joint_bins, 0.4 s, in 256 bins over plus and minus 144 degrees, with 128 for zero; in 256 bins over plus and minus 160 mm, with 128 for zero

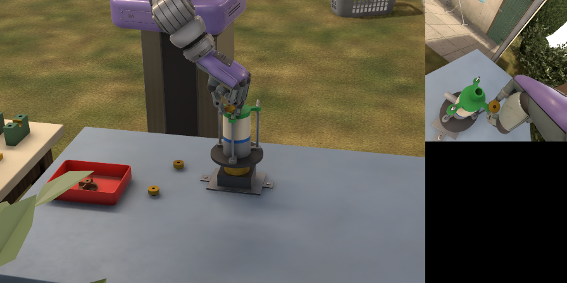R joints -27 90 182 34 -80 -71, 608 407 1003, -3 -3 -100, -11 99 -3, 0, tips 16 32 121, 16 61 122, 7 32 70, -8 28 64, -17 31 56. Torso joints 702. Base. Camera 1735 777 1561, -83 -30 -47, -33 94 -2

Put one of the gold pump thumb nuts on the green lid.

127 128 104 124 136 141 0 128 130 127 128 126 128 128 128 128 128 128 128 128 128 128 128 128 128 128
